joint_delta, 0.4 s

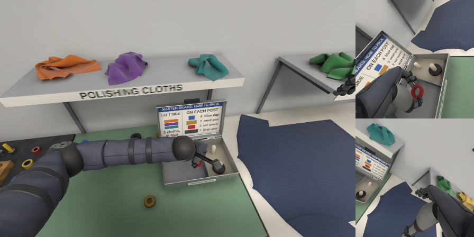R joints 29 89 7 114 89 -90 23, 428 -435 448, 0 0 -100, 100 0 0, 96, tips 15 -12 123, 21 106 124, 4 106 125, -13 107 122, -28 104 102. L joints 64 15 -88 102 33 -70 59, 481 -82 118, 0 0 -100, -85 53 0, 30, tips 15 -23 124, 24 -67 125, 7 -69 125, -10 -42 56, -22 -42 51. Torso joints 762. Head 0 43. Camera 133 0 679, 73 0 -68, 0 -100 0

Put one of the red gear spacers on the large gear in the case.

R500501500500501501500500 L502398499388509527465485t501485497i499508498m500507498r500500500l500500500
